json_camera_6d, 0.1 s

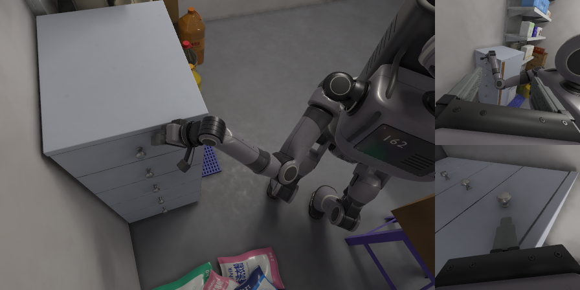R -184 -13 741, -82 10 57, -58 -15 -80, 0. L 565 125 424, -83 -50 26, 56 -67 48, 94. Camera 767, 9 -47 -88
{"right": {"position": [-0.184, -0.013, 0.741], "rotation": [-0.001, 0.983, -0.182, -0.578, -0.149, -0.802], "gripper": 0.000}, "left": {"position": [0.565, 0.125, 0.424], "rotation": [0.066, -0.543, -0.837, 0.560, -0.674, 0.482], "gripper": 0.094}}

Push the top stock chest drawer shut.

{"right": {"position": [-0.191, -0.026, 0.748], "rotation": [-0.027, 0.984, -0.175, -0.581, -0.158, -0.798], "gripper": 0.000}, "left": {"position": [0.564, 0.123, 0.424], "rotation": [0.065, -0.545, -0.836, 0.560, -0.673, 0.482], "gripper": 0.094}}
